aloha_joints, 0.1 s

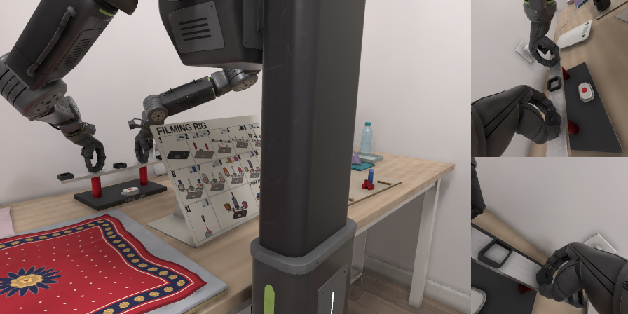R joints 59 23 -92 74 26 -59 83, 594 -99 110, -1 1 -100, 99 -17 -1, 21, tips 10 21 104, 19 55 105, 5 54 104, -8 34 49, -18 33 44. L joints 47 21 -60 61 69 -49 -35, 585 74 111, -1 3 -100, -50 86 3, 21, tips 12 -23 104, 20 -56 105, 5 -58 105, -8 -33 49, -18 -33 44. Torso joints 873. Base. Camera -362 472 356, 66 -72 -22, -74 -67 1
[0.819, 0.365, -1.051, 1.072, 1.211, -0.855, -0.617, 0.27, 0.012, -0.023, 0.104, 0.020, -0.056, 0.105, 0.005, -0.058, 0.105, -0.008, -0.033, 0.049, -0.018, -0.033, 0.044, 1.034, 0.403, -1.601, 1.294, 0.461, -1.032, 1.451, 0.26, 0.010, 0.021, 0.104, 0.019, 0.055, 0.105, 0.005, 0.054, 0.104, -0.008, 0.034, 0.049, -0.018, 0.033, 0.044, 0.873, 0.000, 0.000, 0.000]

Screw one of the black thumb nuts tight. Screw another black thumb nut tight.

[0.887, 0.278, -1.023, 0.827, 1.483, -1.015, -1.175, 0.09, 0.012, -0.023, 0.104, 0.020, -0.055, 0.105, 0.005, -0.057, 0.105, -0.008, -0.034, 0.048, -0.018, -0.033, 0.044, 1.020, 0.301, -1.570, 1.209, 0.441, -1.260, 1.711, 0.09, 0.011, 0.023, 0.104, 0.020, 0.056, 0.105, 0.005, 0.054, 0.104, -0.008, 0.034, 0.050, -0.017, 0.033, 0.044, 0.873, 0.000, 0.000, 0.001]
